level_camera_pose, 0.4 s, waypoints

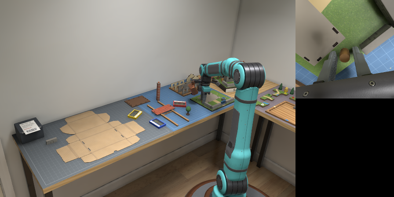R 399 918 1707, 0 100 0, 13 0 -99, 31. Base. Camera 942, 1 47 88, 100 -3 0
R600730677500600500513500401031 B500500500

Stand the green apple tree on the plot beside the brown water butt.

R599720676500600500513500401031
